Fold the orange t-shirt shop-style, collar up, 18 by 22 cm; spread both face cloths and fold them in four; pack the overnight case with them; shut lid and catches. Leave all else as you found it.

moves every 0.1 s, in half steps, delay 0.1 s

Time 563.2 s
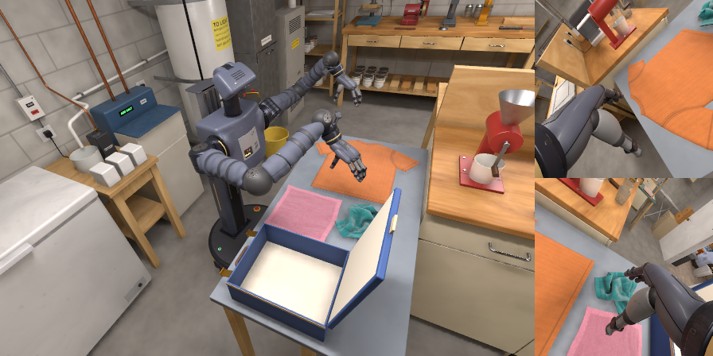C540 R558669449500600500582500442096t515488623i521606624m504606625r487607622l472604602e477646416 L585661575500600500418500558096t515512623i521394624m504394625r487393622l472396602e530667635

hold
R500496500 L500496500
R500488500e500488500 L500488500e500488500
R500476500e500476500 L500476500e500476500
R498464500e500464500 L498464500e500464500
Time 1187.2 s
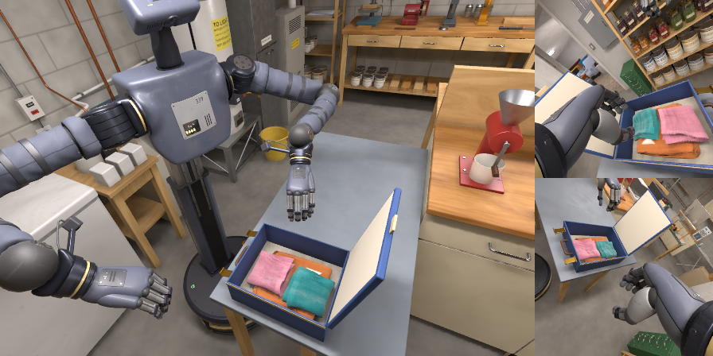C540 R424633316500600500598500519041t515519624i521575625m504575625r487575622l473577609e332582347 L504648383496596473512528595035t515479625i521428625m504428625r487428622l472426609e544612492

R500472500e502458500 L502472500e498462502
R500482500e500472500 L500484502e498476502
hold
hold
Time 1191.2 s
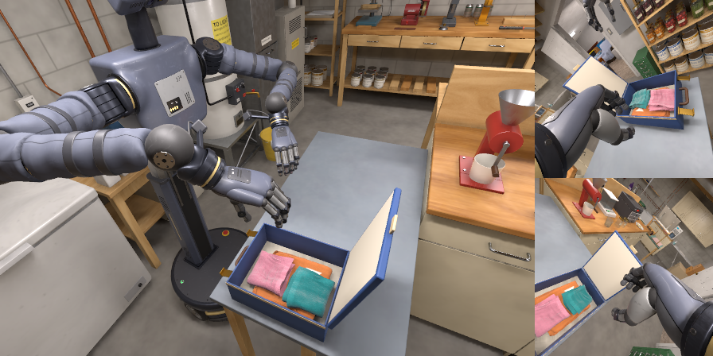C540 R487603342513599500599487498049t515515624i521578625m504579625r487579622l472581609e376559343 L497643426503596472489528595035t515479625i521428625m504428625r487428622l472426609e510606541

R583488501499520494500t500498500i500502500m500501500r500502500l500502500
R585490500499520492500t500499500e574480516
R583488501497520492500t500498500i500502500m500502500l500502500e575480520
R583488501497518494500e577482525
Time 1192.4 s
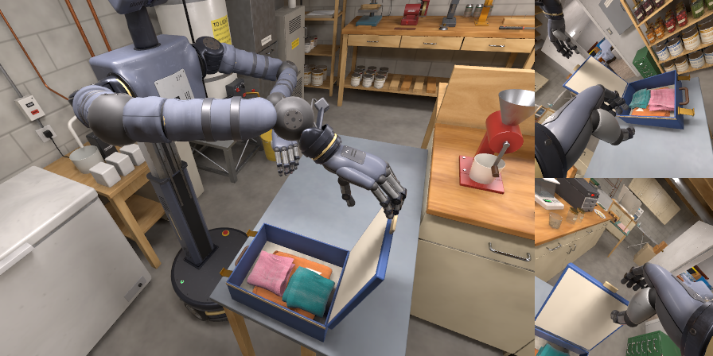C540 R539600341522597490588476459058t515511624i521583625m504583625r487583622l472586609e425556360 L497643426503596472489528595035t515479625i521428625m504428625r487428622l472426609e510605541

R549532484498504498500t500498500i500501500m500502500
R541532485498504498500i500501500m500501500
R533534488498504498500t501500500i500499500m500499500r500499500l501499500
R523532491i500499500m500499500
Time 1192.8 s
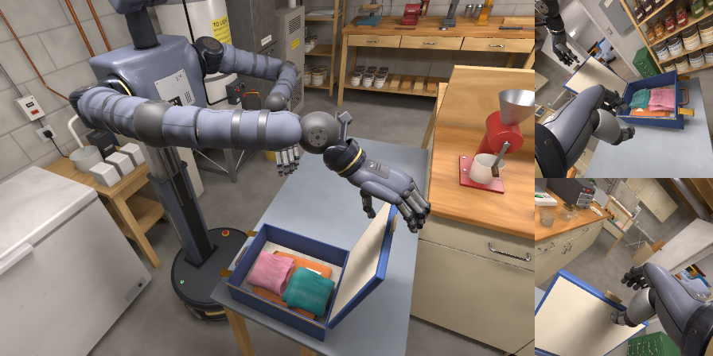C540 R549607338522597489587475457060t515509624i521584625m504585625r487585622l472587609e437565370 L497643426503596472489528596035t515479625i521428625m504428625r487428622l472426609e510605541

R513530494500502498500t500501500i500499500r500498500l500498500
R504526498t500506500i500498500m500499500
R498524500t500503500i500497500m500497500r500498500l500497500
R494524501t500504500i500498500m500498500l500498500
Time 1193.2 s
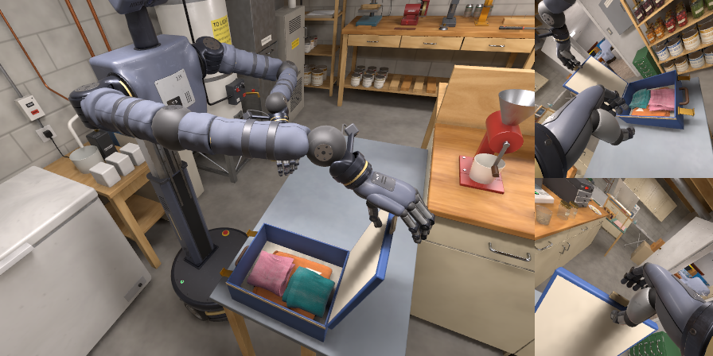C540 R552613337523597488586474456056t515512624i521582625m504583625r487583622l472585609e443571376 L497643426503596472489528595035t515479625i521428625m504428625r487428622l472426609e510605541

R494524501t500501500i500498500m500497500r500497500l500498500
R494524503t500504500i500498500m500499500l500499500e495498491
R494526505t500502500i500497500m500497500r500497500l500498500e493498491
R492524503t500503500i500498500m500499500l500498500
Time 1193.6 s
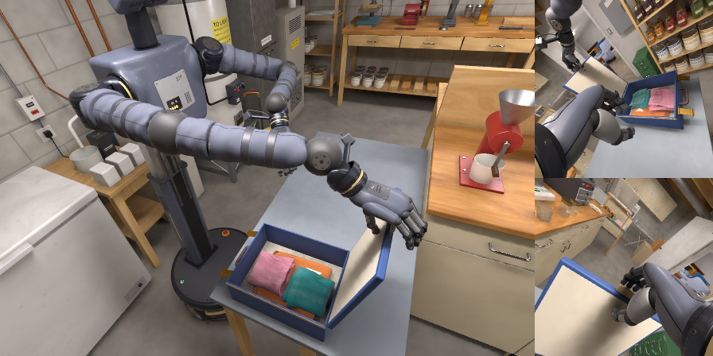C540 R550619338523597488586474456050t515515624i521580625m504581625r487580622l472582609e441572374 L497643426503596472489528596035t515479625i521428625m504428625r487428622l472426609e510605541

R492524503t499500500m500498500
hold
R498504502t500499500
R500500502
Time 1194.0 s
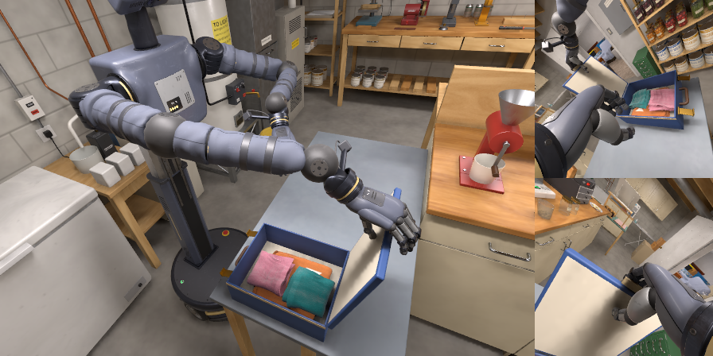C540 R549623338523597488586474456048t515516624i521578625m504579625r487579622l472581609e440572372 L497643426503596472489528595035t515479625i521428625m504428625r487428622l472426609e510605541

hold
R500498500t500504500i500496500m500495500r500495500l500496500
R494494503t500503500i500498500m500499500l500495500
R489488505498500498500t500508499i500496499m500498499r500494500l500494500
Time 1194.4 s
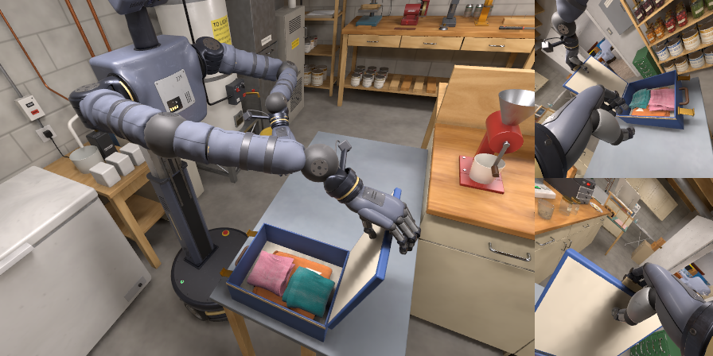C540 R549623338523597488586474456044t515517624i521577625m504576625r487576622l472579609e440572372 L497643426503596472489528595035t515479625i521428625m504428625r487428622l472426609e510605541

R485490506498500496500t500504500i500495500m500495500r500494500l500495500
R481496508498500496500t500504500m500495500r500494500l500495500
R477500511498500496500t500503500i500496500m500496500r500495500l500495500
R474498515500500496500t500503500i500495500m500495500l501500500
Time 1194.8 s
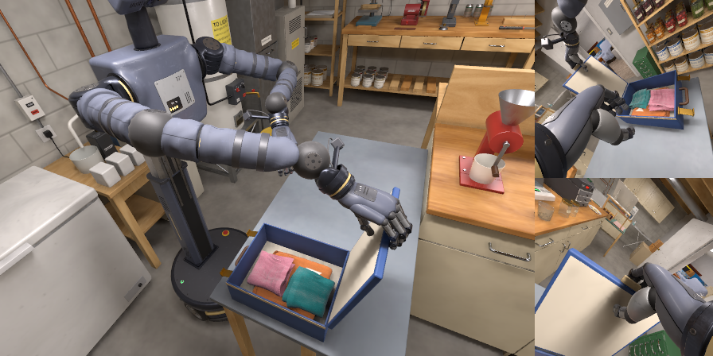C540 R546621340525596486585471456034t515522624i521572625m504572625r487569622l472573609e435568367 L497643426503596472489528595035t515479625i521428625m504428625r487428622l472426609e510605541

R474496515500500496500t500503500i500495500m500495500l500502500
R473494513498500496500t500503500m500495500r500499500
R471496513497500494500t499500500i500499500m500499500
R472496515497500494500t500505499i500498499m500499499
